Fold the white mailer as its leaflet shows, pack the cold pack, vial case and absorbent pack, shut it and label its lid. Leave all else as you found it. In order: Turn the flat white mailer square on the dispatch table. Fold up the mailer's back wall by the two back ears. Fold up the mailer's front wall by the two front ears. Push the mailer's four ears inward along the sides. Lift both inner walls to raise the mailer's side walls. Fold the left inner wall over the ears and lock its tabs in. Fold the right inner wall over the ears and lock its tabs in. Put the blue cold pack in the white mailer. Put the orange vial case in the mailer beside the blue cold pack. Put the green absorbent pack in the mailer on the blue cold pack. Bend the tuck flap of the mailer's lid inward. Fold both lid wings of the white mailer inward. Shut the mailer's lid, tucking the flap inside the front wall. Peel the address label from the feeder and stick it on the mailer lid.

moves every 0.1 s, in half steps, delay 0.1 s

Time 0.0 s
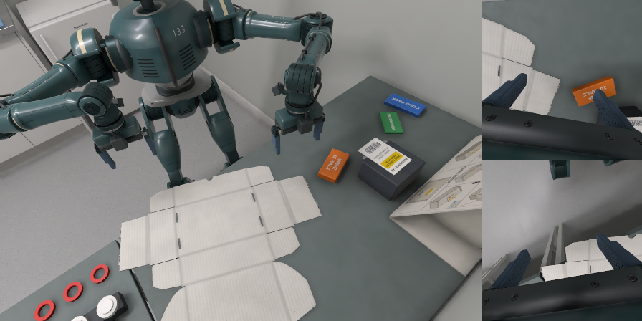C550 R409647381500600500594500533110e335602384 L526648384500600500594500535110e547604456

hold
R500496500 L500496500
R500484500e500484500 L500484500e500484500
R500468500e500466500 L500466500e500466500
R500454500e500454500 L500454500e500454500
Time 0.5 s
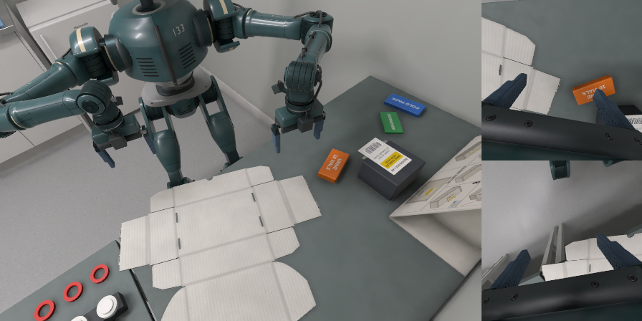C550 R409644380500600500594500533110e335600384 L526646384500600500594500535110e547603456

R500446500e500452500 L500446500e500452500
R500448500e502454500 L500448500e500454500
R500456500e500458500 L500456500e500458500
R500460500e500460500 L500462500e500460500
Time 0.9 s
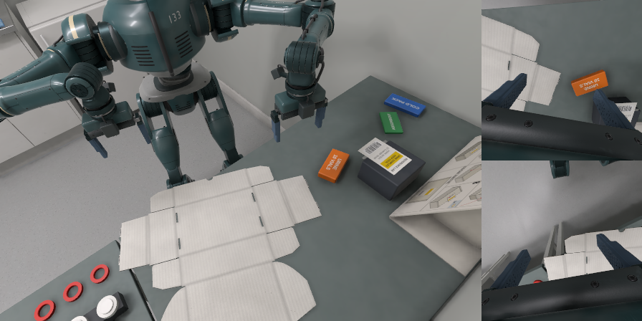C550 R409633380500600500594500533110e335590384 L526635384500600500594500535110e547592456

R500464500e500462500 L500464500e500462500
R500464500e500462500 L500464500e500462500
R500462500e500462500 L500462500e500462500
R500468500e500466500 L500468500e500466500
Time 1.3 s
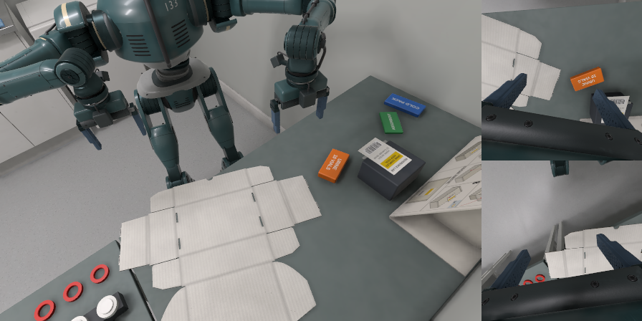C550 R409625380500600500594500533110e335582384 L526627384500600500594500535110e547584456

R500482500e498476500 L500482500e500474500
hold
L500502500
hold
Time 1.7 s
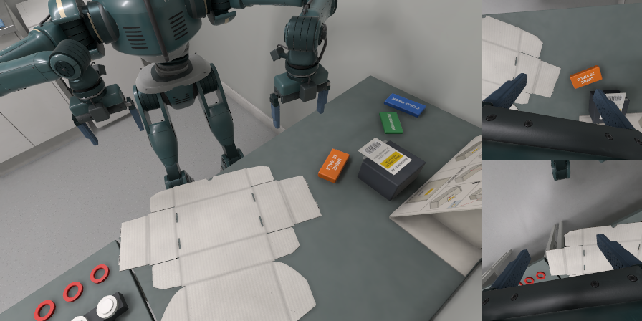C550 R409622381500600500594500533110e335577384 L526623384500600500594500535110e547578456

hold
hold
R500500500 B503497505
B511491516
B522484530
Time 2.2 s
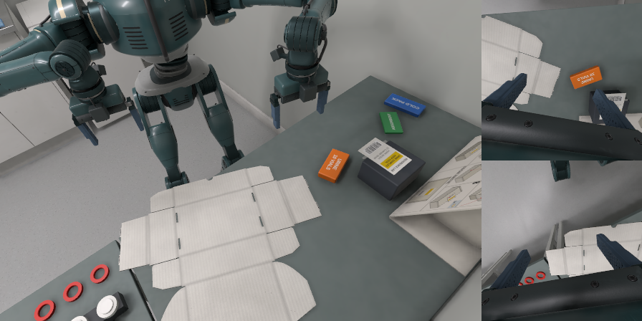C550 R410622380500600500594500534110e335577383 L526623384500600500594500535110e547579456

B532477542
B538473551
B541470556
B541471556
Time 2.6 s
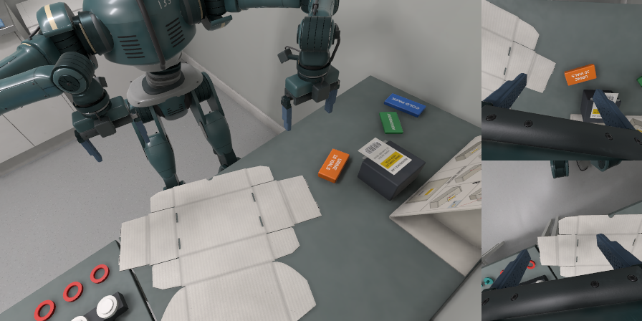C550 R418622365500600500590500544110e343577359 L533623383500600500589500546110e546579456

B538473552
B532477544
B523483532
B513490518
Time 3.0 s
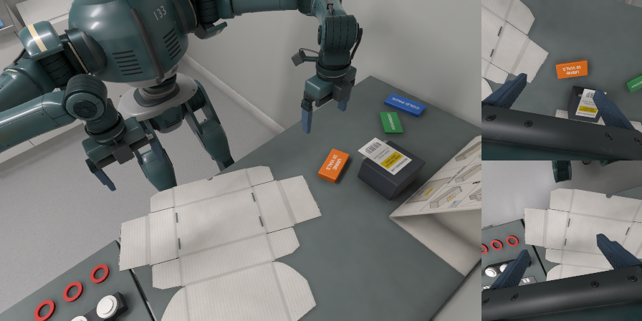C550 R431622346500600500582500558110e359577329 L542624381499600500581500559110e544579456

hold
hold
hold
hold
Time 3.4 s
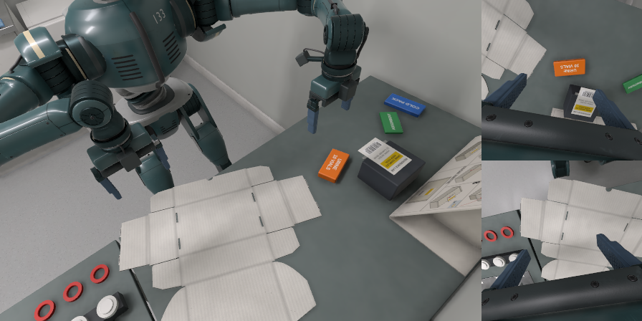C550 R434622343500600500580500560110e362577323 L544623382499600500579500561110e543579456

hold
hold
hold
hold
L502502496498500498500
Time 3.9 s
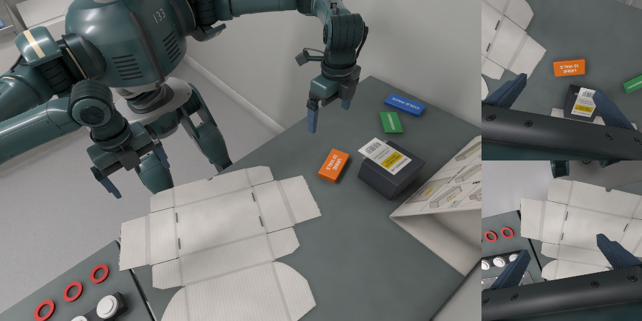C550 R434622343500600500580500560110e362577323 L544623382499600500579500561110e543579456

L501506490496500494500
L503510482493500490500
L504512472491500488500
L506514464487500485500
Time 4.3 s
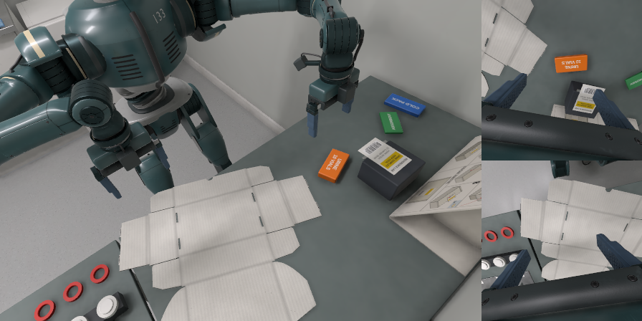C550 R434622343500600500580500560110e362577323 L544625379505600497579499561110e543579456

L505516456483502481500
L501516448479504477500
L496514438475508475500
L492510428471510476500
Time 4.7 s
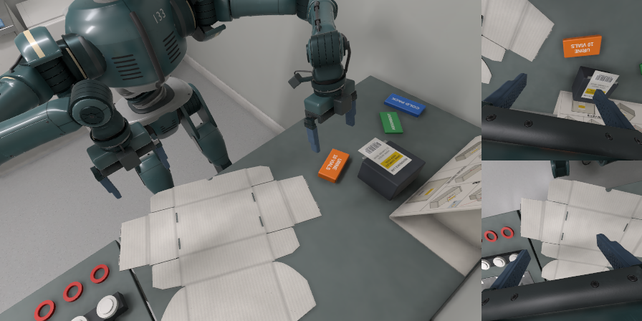C550 R434622343500600500580500560110e362577323 L545628368519597483580495560110e543581453

L481506421465514476500e497506486
Re500502500 L469502416461520476500e495508484
L453492411457524476500e495510482
L433484408455532479500e493514476
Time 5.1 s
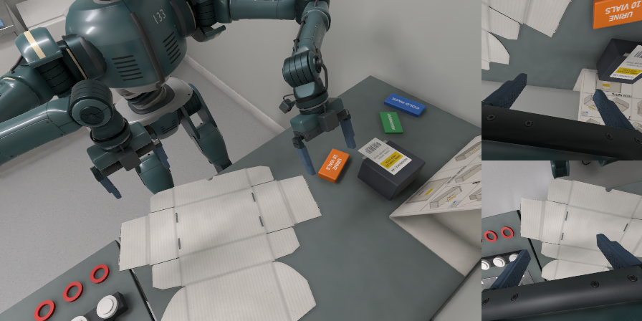C550 R434621343500600500580500560110e362577323 L540629351531584455586495551110e542583449

L413478409451540483500e493520480
L391468414449548485500e493522482
L373460425449556487500e493518482
L366454440451562487500e493518484
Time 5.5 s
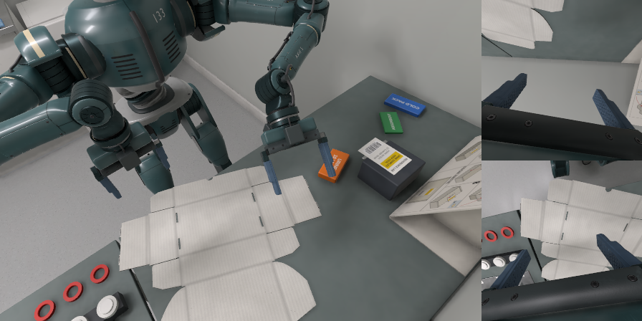C550 R434622343500600500580500560110e362577323 L519624332520558421597498523110e540587445

L373446457453564485500e496516492
L388444476455564479500e498512498
L409444489456562472500e500506502
L434446500458558466500
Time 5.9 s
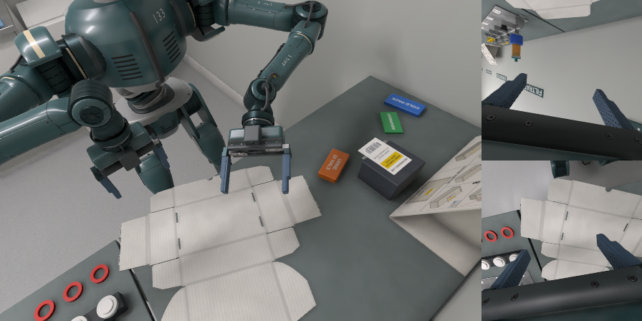C550 R434622343500600500580500560110e362577323 L493613325484527405597485479110e539590442

L456448509460554460500
L469454518459552454500
L472462528461552450500
L470478538463552446500
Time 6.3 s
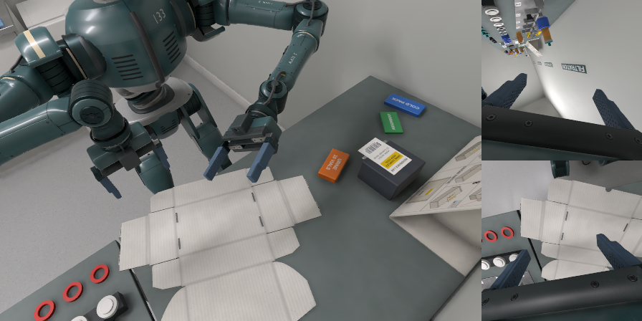C550 R434622343500600500580500560110e362577323 L484602327452509413572448454110e540589444

L465498550467556442500e502488504
L457522561474560439500e500490498
L460544568486560435500e500484498
L470562572494558432500e500472494
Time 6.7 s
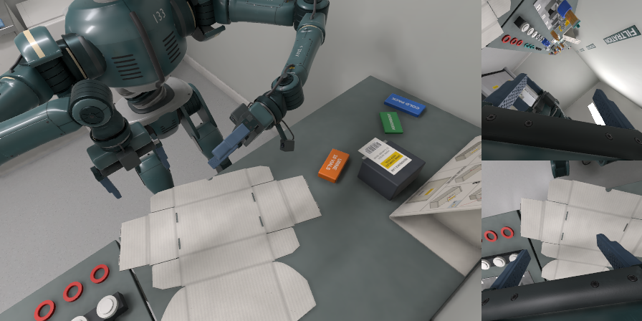C550 R434622343500600500580500560110e362577323 L476604339425520437520416449110e540586445

L488574571502552434500e499470490
L510578566508546435500e497474490
L527574559510540437500e495472488
L543570554513534439500e495472490
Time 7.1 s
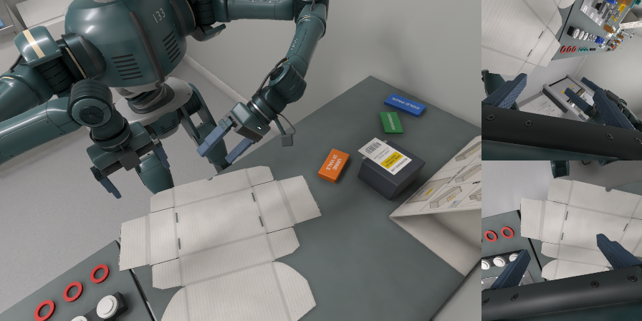C550 R434621343500600500580500560110e362577323 L476619353426558467460422452110e540581443

L557558545515528439500e496474492
L566546538515522441500e496478492
L570538534513516445500e496480492
L572526528511512451500e496478494
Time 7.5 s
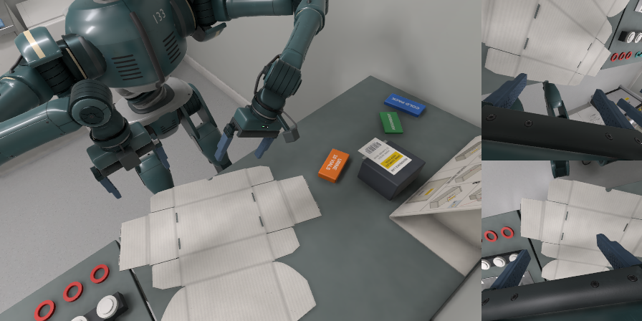C550 R434622343500600500580500560110e362577323 L489631363454588487423453457110e539575441

L569516522511510455500e496482494
L563510518510508459500e496484494
L557504515508506465500e496488492
L549498511508504471500e498490498
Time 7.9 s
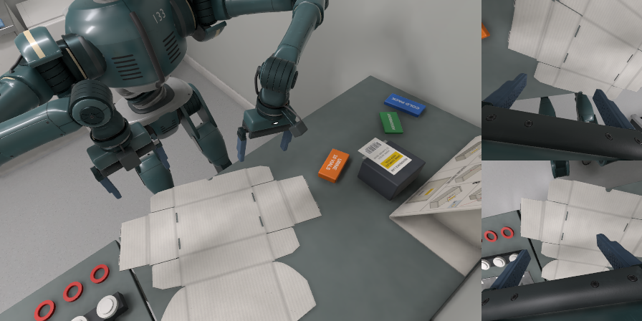C550 R434622343500600500580500560110e362577323 L503634368483599496409483461110e538572440

L539498510507502478500e498492498
L528498506503500484500e498492498
L516498503501500490500e498496496
L506498502502500494500
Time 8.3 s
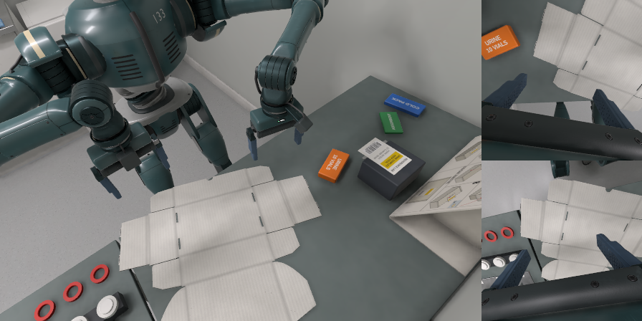C550 R434622343500600500580500560110e362577323 L511634369498600500408498462110e538570440

hold
L500500500
hold
L500500500500500500460
R500506496500514500500 L496512502498502502460
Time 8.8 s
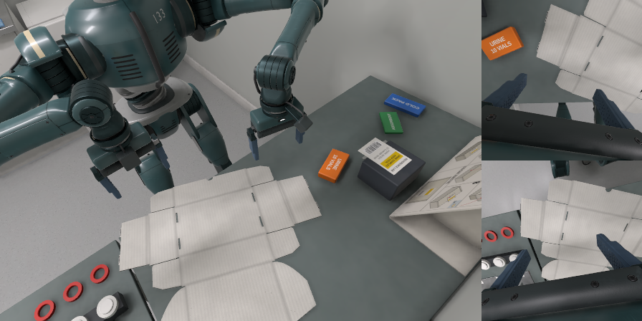C550 R434622343500600500580500560110e362577323 L511633369500600500408500462110e537569439

R499514490500534500500 L488532509498506504460
R497522482500556502500 L483558515498510506461
R497530476500574502500 L477578519498512506500
R498534472500582502500 L473588522496514506500
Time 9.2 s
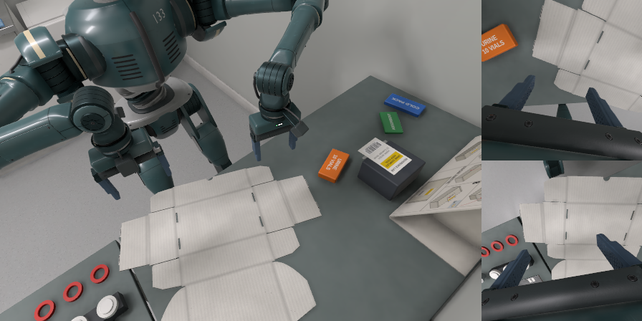C550 R434624341500600500592500540110e362578323 L509640371498600499406498466081e538573441

R496534472500586502500e490510501 L471586520496514508500
R496532472500586502500e492508500 L477574517498512506500
R496534472500586502500e492508500 L483554513498508504500
R496536472500586502500e494512502 L488532509498504504500
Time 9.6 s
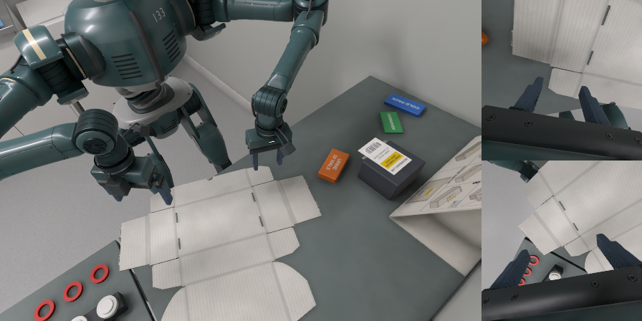C550 R433632335498600501598502478110e360581324 L504658375493600498403492475060e539582442

R498532472500588502460e492510500 L496512504
R498534474500588502460
R498534474500586502460
R498534472502586500460
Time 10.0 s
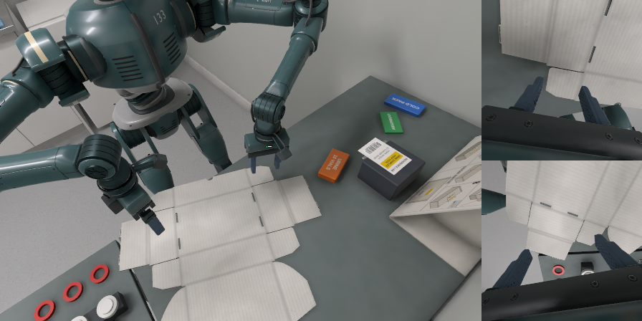C550 R433639329498600503564504424100e359583324 L502662377491600497403491477060e539585442

R498534472502586500500
R498534474502586500500
R498534474502586498500
R498534472502586498500
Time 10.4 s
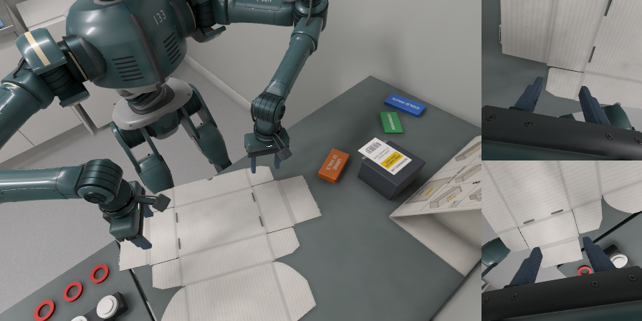C550 R432647323500600506506506400064e357587324 L502662377491600497403491477060e540585443

R498532472502586500500e496506502
R500532472502586500500
R500534472500586498500
R498536472500586500500
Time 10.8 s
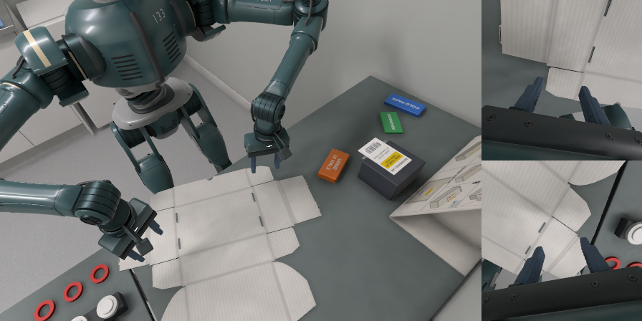C550 R432654317505600506445507417060e356589325 L502662377491600497403490477060e539584442

R498532470502586500500
R499528476502572498500
R499522482500554498500
R499512488500532500500
